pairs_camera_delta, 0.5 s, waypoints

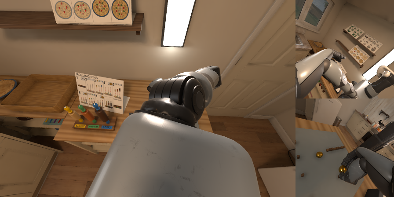R 138 77 861, -1 58 81, 49 71 -51, 20, tips 16 29 123, 25 67 125, 6 64 124, -14 42 57. L -206 254 -185, 55 -50 66, 82 47 -33, 96, tips 17 13 122, 29 -106 123, 6 -107 125, -18 -107 121. Base. Head -71 54. Camera 835, 0 -59 -81

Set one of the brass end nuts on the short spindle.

R: position x=-95 y=-42 z=-64 rotation rx=-0.8 ry=+9.9 rz=+13.3 grip=-15 thumb thumb_x=+1 thumb_y=+11 thumb_z=-3 index index_x=-1 index_y=-7 index_z=-1 middle middle_x=+0 middle_y=-4 middle_z=-2 ring ring_x=+0 ring_y=+0 ring_z=+0 | L: position x=-1 y=+0 z=+0 thumb thumb_x=+0 thumb_y=+0 thumb_z=+0 | base forward=+0 left=+0 turn_left=+0.0 | head pan=+0.1 tilt=-0.1
